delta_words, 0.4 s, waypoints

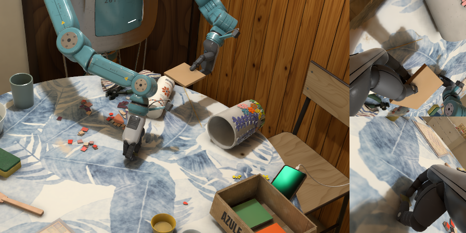R -52 1154 1295, 0 100 0, -37 0 -93, 5, tips 18 32 107, 18 60 108, 7 44 69. L 129 1006 1573, -67 -2 -75, -8 -99 9, 2, tips 16 -38 124, 18 -56 125, 3 -55 125. Camera 1904, 4 61 79, 100 -7 0

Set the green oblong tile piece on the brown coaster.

R right 10 up 73 away 15 ccw 10 close 5t500504498i501496497m500500497 L right 0 tipaway 0 close 2t505469485i501521491m502510495
